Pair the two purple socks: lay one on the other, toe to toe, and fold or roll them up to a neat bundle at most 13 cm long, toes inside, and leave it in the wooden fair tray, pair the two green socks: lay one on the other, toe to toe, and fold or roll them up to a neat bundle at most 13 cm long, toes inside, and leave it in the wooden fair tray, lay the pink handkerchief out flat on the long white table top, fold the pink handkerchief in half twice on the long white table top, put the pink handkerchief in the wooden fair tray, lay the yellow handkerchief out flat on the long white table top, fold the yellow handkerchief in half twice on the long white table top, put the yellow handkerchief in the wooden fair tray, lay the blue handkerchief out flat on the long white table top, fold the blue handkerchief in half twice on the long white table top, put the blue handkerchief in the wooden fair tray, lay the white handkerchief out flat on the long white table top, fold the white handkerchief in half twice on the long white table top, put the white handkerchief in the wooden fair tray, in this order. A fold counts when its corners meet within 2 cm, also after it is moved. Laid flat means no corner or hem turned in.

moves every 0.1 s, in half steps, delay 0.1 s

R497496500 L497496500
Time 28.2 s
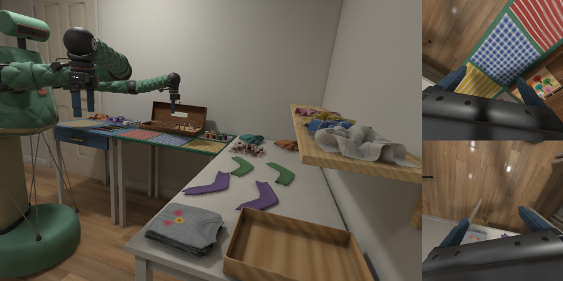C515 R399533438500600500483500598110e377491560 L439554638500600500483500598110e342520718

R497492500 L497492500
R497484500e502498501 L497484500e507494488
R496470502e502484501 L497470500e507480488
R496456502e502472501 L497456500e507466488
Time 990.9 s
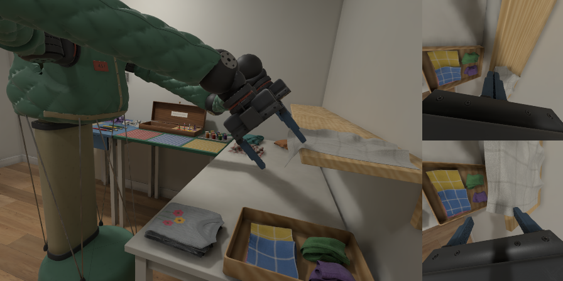C515 R541533366569571487569430482089e385460338 L563525416564570467565428474002e507525553

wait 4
R504496501500504500497
R510496500498510499496
R512498502498512499500
R509498502498510499500
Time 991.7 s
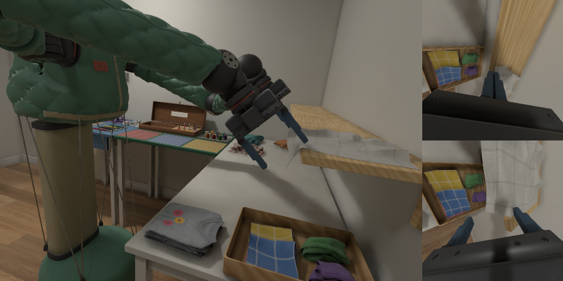C515 R543532366569571484568430479085e388461339 L563525416564570467565428474002e507525553

R504502501497506500500e528500510
R502506501
hold
R499500502
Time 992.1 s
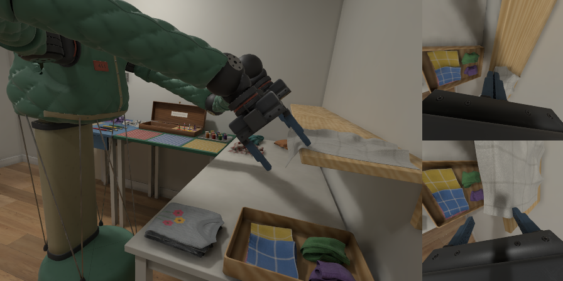C515 R544534366568571481567429477085e390460339 L563525416564570467565428474002e507525553

hold
hold
hold
hold
R497498503
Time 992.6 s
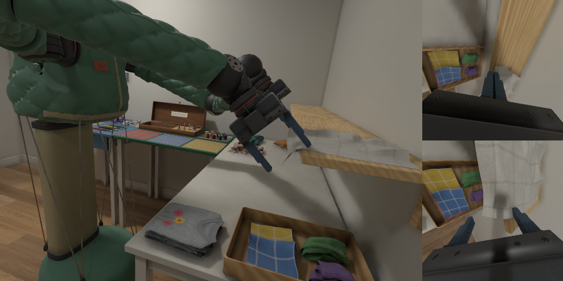C515 R544534365568571481567429478085e390460339 L563525416564570467565428474002e507525553

R497500503
R497502503
R497502503
hold
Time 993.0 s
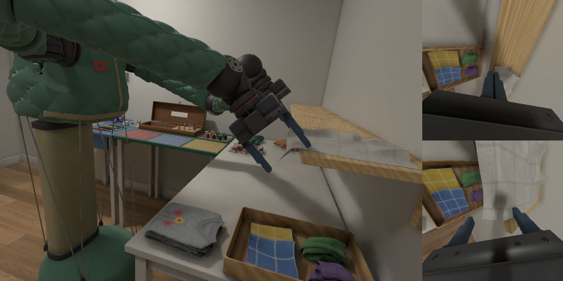C515 R544534365568570481567429478085e390461339 L563525416564570467565428474002e507525553

hold
hold
R502502501
R508500499
R513500497
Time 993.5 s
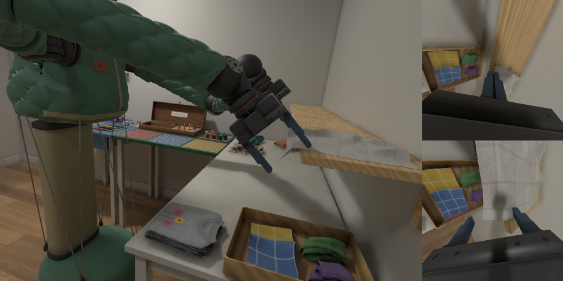C515 R545534365569570481567429478085e390461339 L563525416564570467565428474002e507525553

R515500497
R517500495
R515500497
R514500496
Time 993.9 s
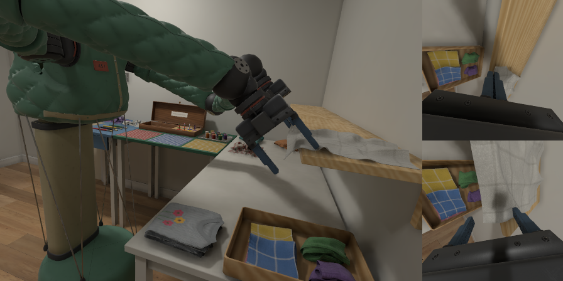C515 R548534364569570481567429478085e392461340 L563525416564570467565428474002e507525553

R514500496
R514498496
R515498497
R513500497
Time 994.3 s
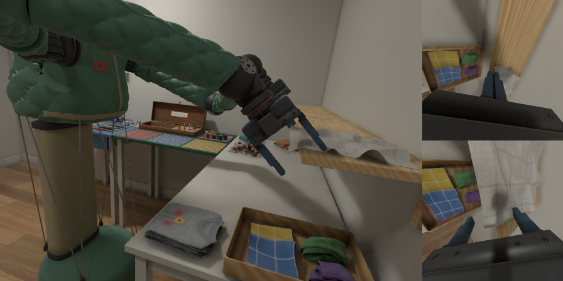C515 R552534362568570481567429478085e395461341 L563525416564570467565428474002e507525553

R506500499502500501500
hold
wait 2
R497498503
R497498503500502503500
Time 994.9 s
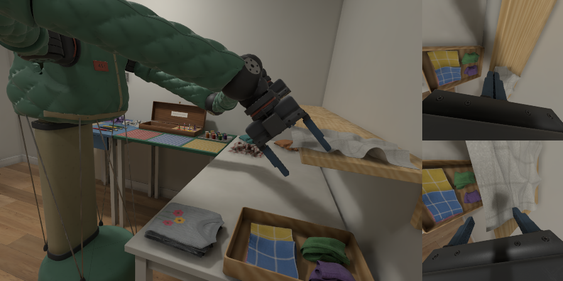C515 R553534362569570481567429477085e396461341 L563525416564570467565428474002e507525553

R499496504
R499494504500500503500
R497492503
R497488503
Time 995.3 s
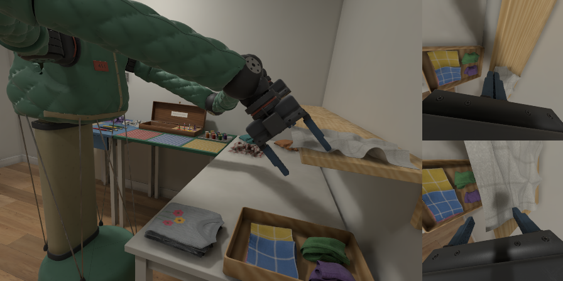C515 R553534362567571481568430477085e396461342 L563525416564570467565428474002e507525553

R496484505
R495482506500500500495
R492484509
R491488511500500500490
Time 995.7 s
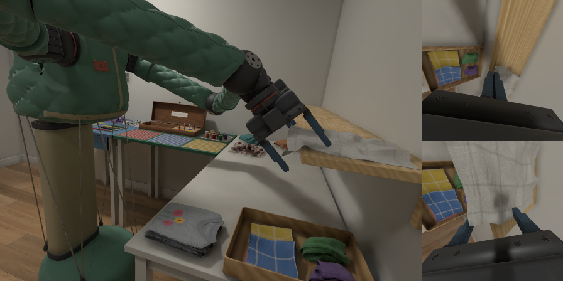C515 R552531363567571481568430477080e395460341 L563525416564570467565428474002e507525553

R488488511
R486488511500500500496
R482488516
R481490518
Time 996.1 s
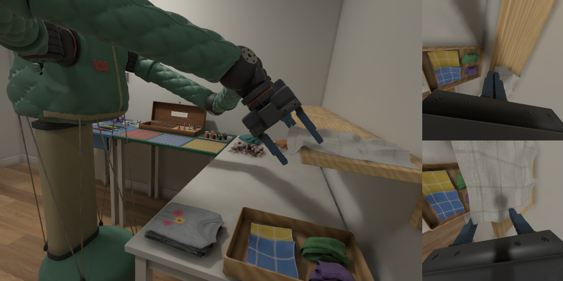C515 R550530365567571481568430477071e393459341 L563525416564570467565428474002e507525553

R487492513
R495494506
hold
hold
R499496507499508502497
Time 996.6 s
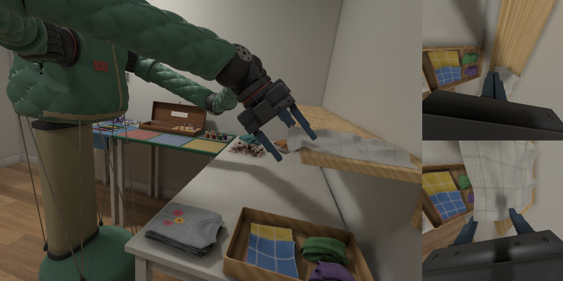C515 R548529366567571481568430477071e392459340 L563525416564570467565428474002e507525553

R498496509497514500500e533496514
R498496512497516500500e533498514
R498494509498518499492
R498494509498518499500
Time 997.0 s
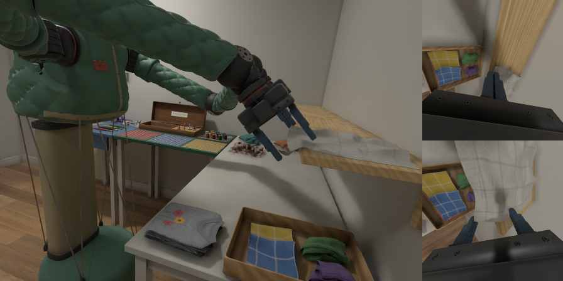C515 R548529367566571475566430473071e395458341 L563525416564570467565428474002e507525553

R498494506497516497482
R497494507497512497500
R494494508498510499491
R490490510497506500500
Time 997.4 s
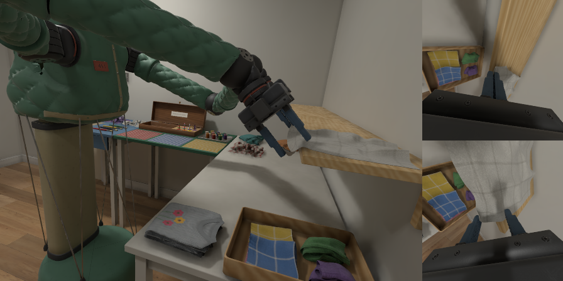C515 R548529368563570466561429466044e398458343 L563525416564570467565428474002e507525553

R490488510496506499491
R487486510497506497500
R487488510497506497500
R491490505
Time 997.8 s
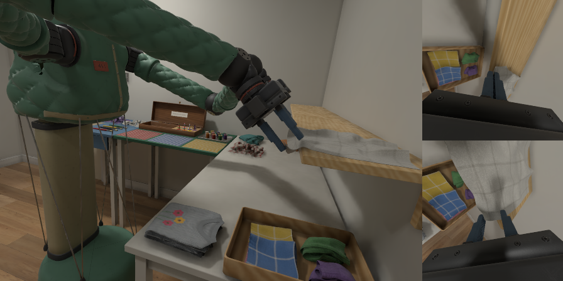C515 R546527369562569463559427465035e398458343 L563525416564570467565428474002e507525553

hold
hold
hold
R500498503500500500494
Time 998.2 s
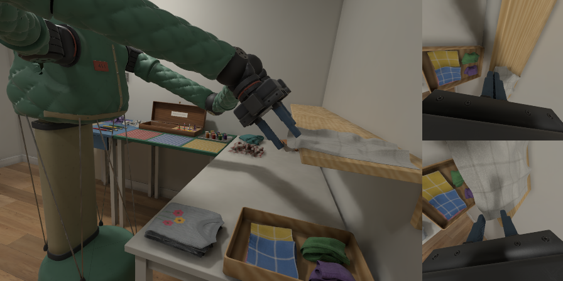C515 R545526370562568461558427464035e397458343 L563525416564570467565428474002e507525553

R503500503500500500488
R503502503
R500502503501500498489
R495504503
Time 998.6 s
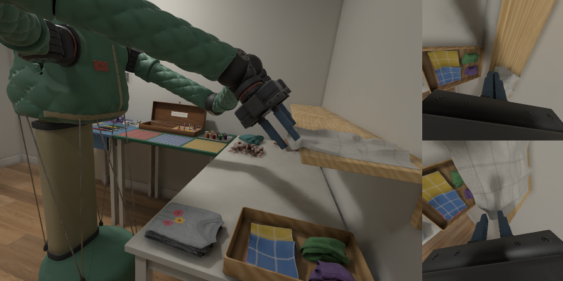C515 R546527370562568462558427464012e398458343 L563525416564570467565428474002e507525553

R491506505500500500494
R490506510500500500489
R492506509
R495502506
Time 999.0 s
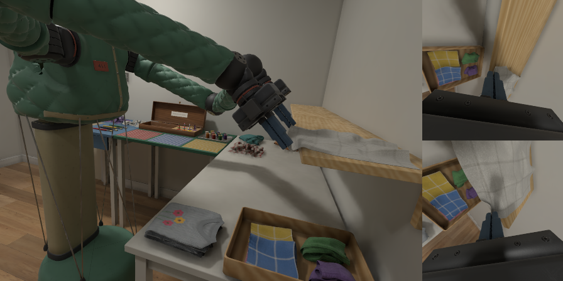C515 R545529370562568462558427464002e397459342 L563525416564570467565428474002e507525553

hold
R497496503
hold
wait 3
R500486503500496500500e515496507 L497494503
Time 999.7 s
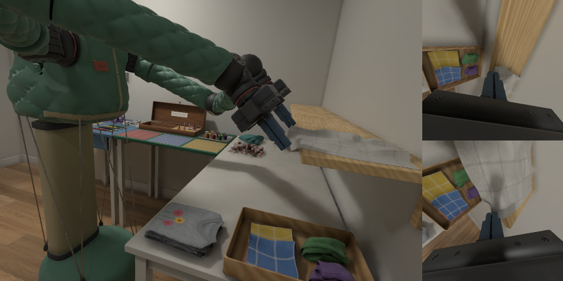C515 R544530371562568462558427464002e397459342 L563525416564570467565428474002e507525553

R500476503502494501500 L496492505
R500470503502492501500 L494488511497502500500
R499472504502492501500 L492488514
R501472506503492500500 L490486515
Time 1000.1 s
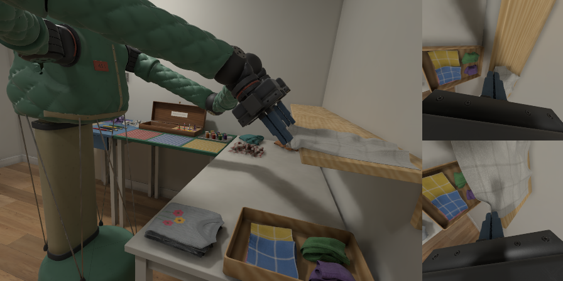C515 R545525371564569466560428466002e395457342 L562524417563569466565428474002e507525555

R499474507503492500500 L489484517
R496474517504492501500 L489482530499502502500
R491472531504490501500 L489478542497504503500
R487470551504488501500 L489472561497506503500
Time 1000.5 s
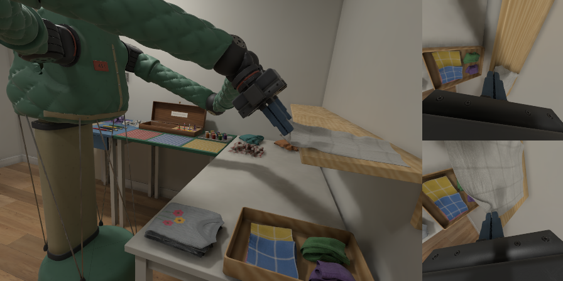C515 R545521373565570471562429467002e394456341 L560521421563570465565429474002e507525557

R483472569504486501500e511490506 L485470576497506503500
R481478577504486501500e517490508 L485476583498504506500
R480482582506488502500e521496509 L486482584498504506500
R482488583506490502500e527498511 L488488585499504504500
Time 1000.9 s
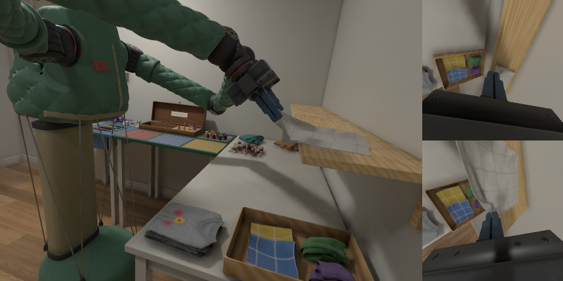C515 R541516389567571481566430471002e393453342 L557516438559571461566430473002e509527575

R486494581505494504500e534496515 L488492585501504506500
R487496587505494504500e543496520 L488494591501502506500
R487494592503494505500e549498522 L489498594501502506500
R488494598502494504500e552496524 L488496598501502506500
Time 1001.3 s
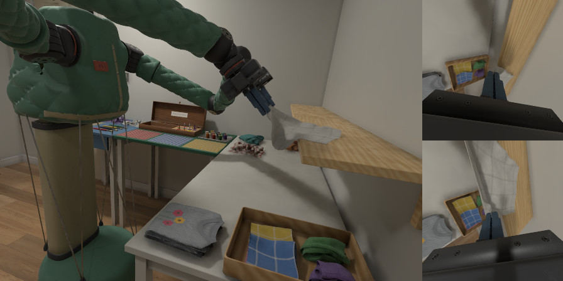C515 R538515406566574486569433472002e399451344 L555515457555573460568432472002e508529592

R488496598503494503500e554492528 L489496596501504506500
R487498595505494504500 L490498595501504506500e486502581
R490498592503496505500 L488498591501502506500e484500580
R488500588502498504500 L487498590501502506500
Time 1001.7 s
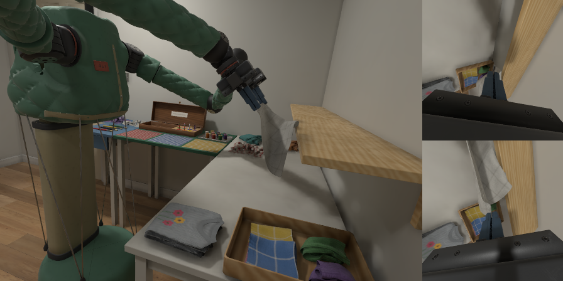C515 R536515424565575490571435473002e405449348 L553515474552575459569435470002e505530606

R487506590502498504500 L487506592501502506500
R486508591502498504500 L487510592501502506500
R486512591503498505500e564504541 L488514591502502504500
R488518588e563506540 L488518588503502505500
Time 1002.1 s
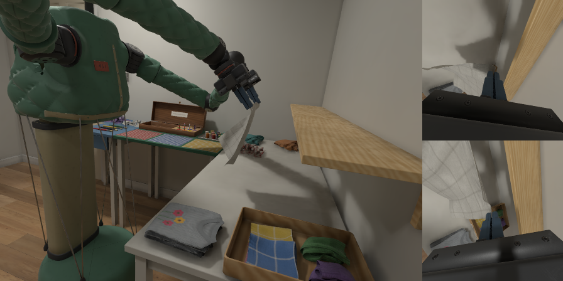C515 R534517445562578492574438473002e418448356 L551518495549577458571437469002e498530629

R490522579502500504500e561508542 L490522579502502507500
R493526569503500505500 L496524569501502506500
R499528556 L500526557501502506500
R509532540502498501500 L509532543
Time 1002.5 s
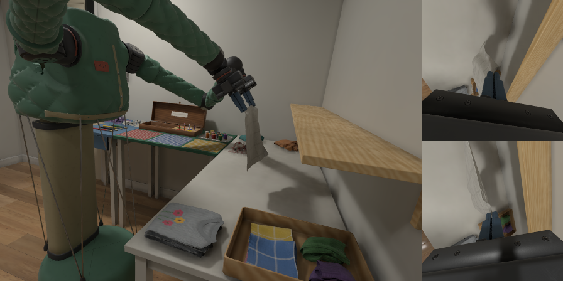C515 R533523460560580493575441472002e429449363 L550523511545579458573441467002e491530643

R516538531 L516538531e480506528
R524546522 L524544522
R529548515 L529546518
R529544508e534532525 L531544512
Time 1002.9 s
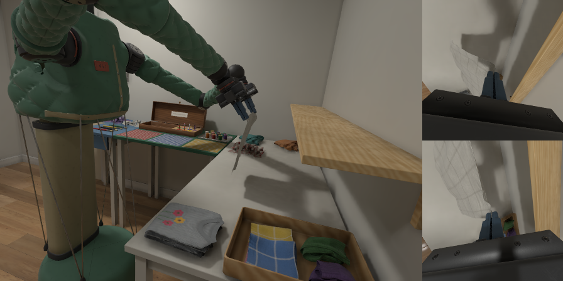C515 R538533465560580494576441472002e436455368 L555533516544579458574441467002e487532649

R532532502e530524524 L532532502
R533520494e522518518 L533520494
R537512486 L537512486
R543506481 L545506482
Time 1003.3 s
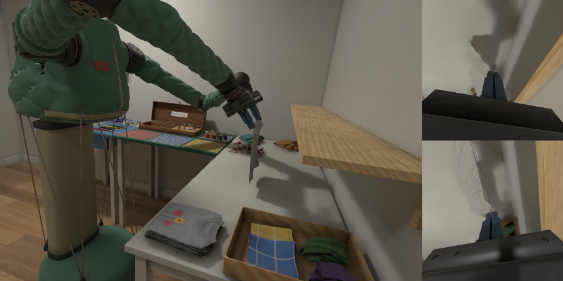C515 R546539465560580494576441472002e440458371 L563539516544579458574441467002e487534647

R549506481 L549506481
R548504482 L548504482
R544502484 L543500485
R537498486500500500500e521506522 L537496486
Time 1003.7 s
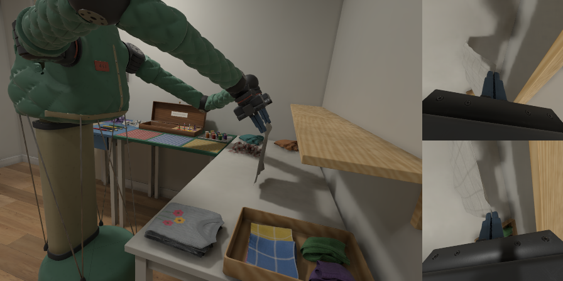C515 R557540461560580494576441472002e443460373 L574540512544579458574441467002e490534640

R530496488 L530498488e518498468
R527494489 L527498489
R526498487 L527494489
R523500488 L524498489
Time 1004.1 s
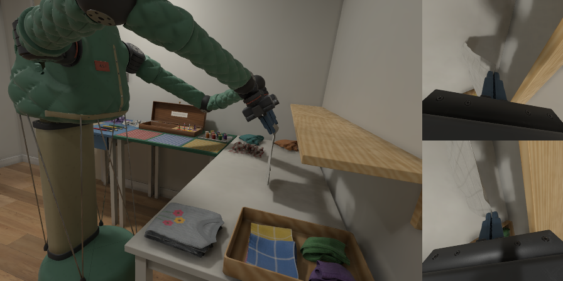C515 R564540459560580494576441472002e444460376 L581541510544579458574441467002e493534636

R523500490 L523498490
R519498492 L519498492
R515496494 L515496494
R507494495 L508494496
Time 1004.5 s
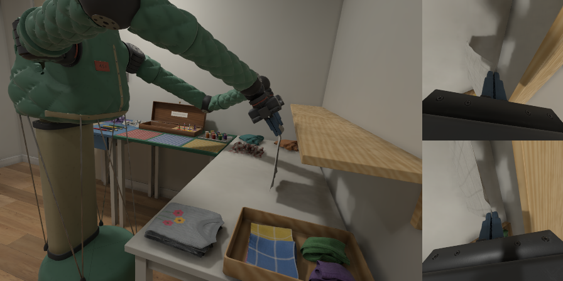C515 R568541457560580494576441472002e446461377 L586541508544579458574441467002e495533633

L500494497
hold
hold
hold
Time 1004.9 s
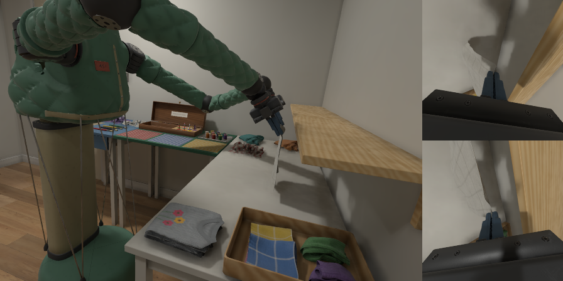C515 R569540457560580494576441472002e446461377 L586541508544579458574441467002e495533633

R498498499
R498498496 L497496497
R497498495 L497496495
R497498495
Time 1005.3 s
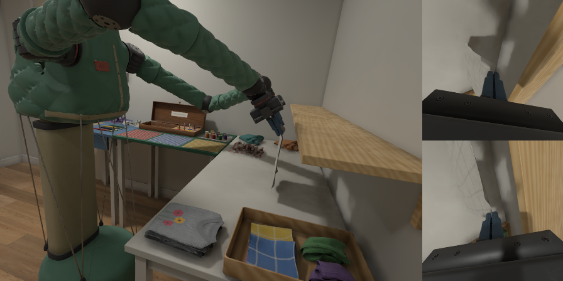C515 R569541457560580494576441472002e446461377 L586541508544579458574441467002e495533632

R497498497
L496496499
hold
hold
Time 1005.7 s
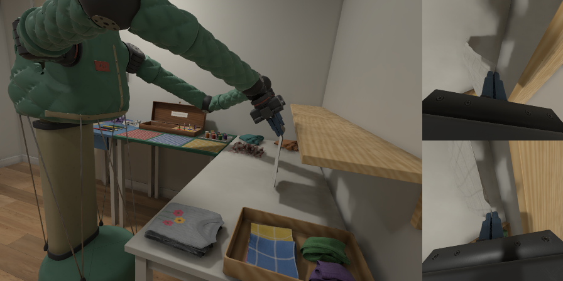C515 R569541457560580494576441472002e446461377 L586541508544579458574441467002e495534632

hold
hold
hold
hold
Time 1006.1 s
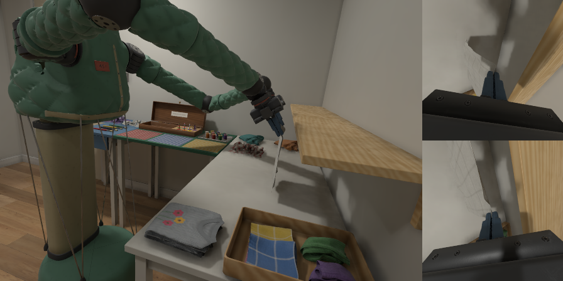C515 R569541456560580494576441472002e446461377 L586541508544579458574441467002e495534632

hold
hold
hold
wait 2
R496504499 L497504500500502500500
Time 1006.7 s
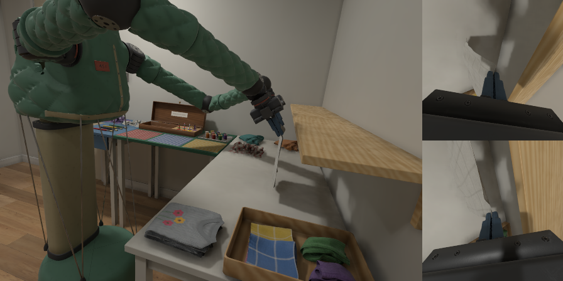C515 R569541457560580494576441472002e446461377 L586541508544579458574441467002e495534632

R494514498503498500500 L496514502
R491520498506498499500 L495518503500504500500
R490520500 L493518502500504500500
R482518503 L486518504
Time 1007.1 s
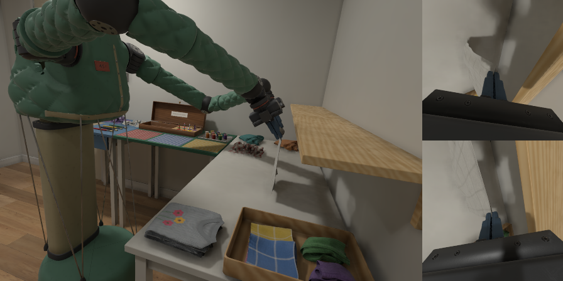C515 R568545457560580497576442471002e445464376 L585545508543579457573441465002e494535633

R475520506501500498500 L478520508
R468520508 L468520510
R461524510 L462524513
R452530512e500522497 L452530515
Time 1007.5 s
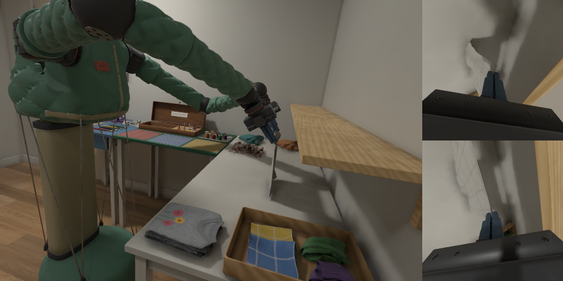C515 R563549458561579497575441471002e444466374 L581549510543579457573441465002e491537636

R443538516e498524496 L445536517
R439542518e498530496 L439542518
R435550520e498536499 L437548521
R437548518e498534499 L437546521e469520532
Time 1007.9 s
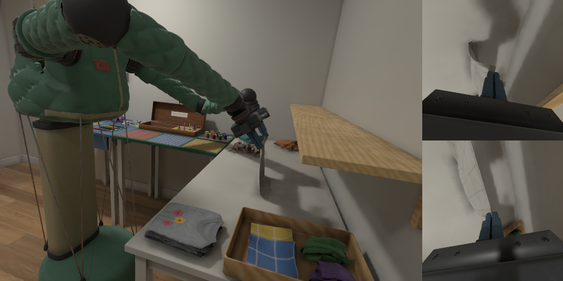C515 R552558462561579498575441471002e442470372 L569558514543579457573441465002e485540644

R437552518e498540499 L437552521e466518532
R437548518e498538499 L438548519e465512531
R435558517499500502500e498546499 L435556520
R438552517e500546503 L437552518
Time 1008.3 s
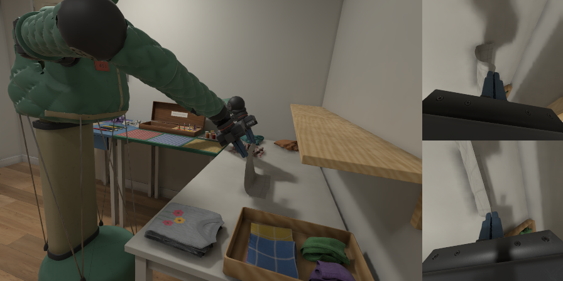C515 R537570467561579497575441471002e440479370 L555571518543579457573441465002e475544654

R439550518e499544502 L441548519
R442548518e499540502 L444548519498502499500
R445548517501502498500e499546504 L448546517500504497500
R447546514e497544503 L448546517500504497500
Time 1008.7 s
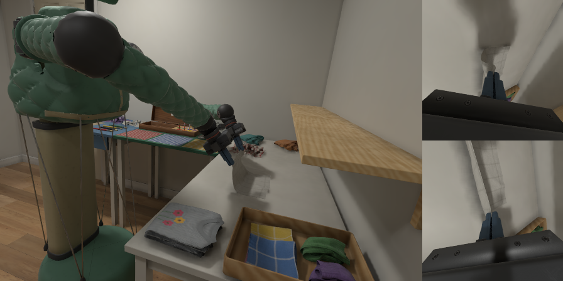C515 R527580470561579497576441471002e439485369 L545580522543579456572440465002e469546660

R447548514501502498500e498548506 L448544517
R450542514500502497500e499542507 L449542515500502497500
R447542514 L449540515498504496500
R449538515500502500500 L448538517
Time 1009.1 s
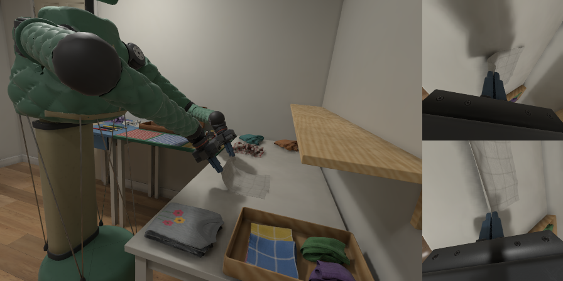C515 R515591474562578497574440470002e437496369 L533591526544577454570438464002e459548667

R449538515 L449538518
R450534514 L452532515
R456528510e499526507 L457526515
R461522510e501520506 L463520511
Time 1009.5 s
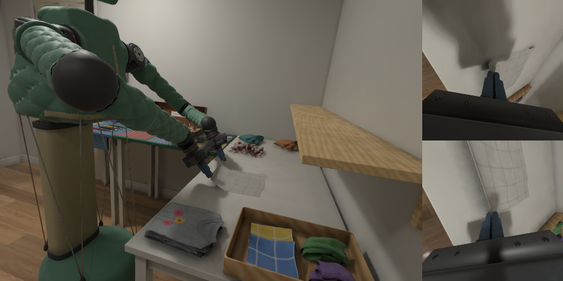C515 R506598477562578497574440469002e436504370 L523598529544577453569438464002e452549672

R466514511e502518507 L466516511
R471508507e501514506 L472508509e495498506
R478504505e502508504 L478504505
R486502502 L487500503
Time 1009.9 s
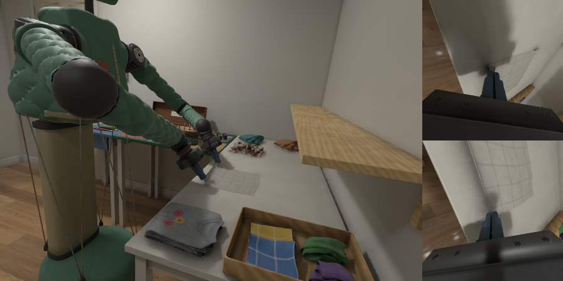C515 R500601479562578497574440469002e436507370 L517601531544577453570438464002e449549674

hold
hold
hold
L497496500
R496498499 L496496502
